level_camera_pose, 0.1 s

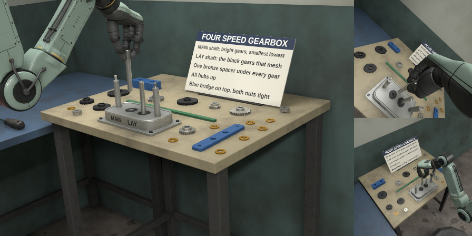R -168 284 1458, 3 100 4, 54 -4 84, 4, tips 19 43 148, 30 63 150, 7 69 150, -13 51 67. Base. Camera 494, -2 32 95, 100 6 0
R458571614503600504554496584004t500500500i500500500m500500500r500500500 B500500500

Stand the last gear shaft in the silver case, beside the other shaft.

R458573615503600504554495584000t501508498i499497499m500495498r500499501
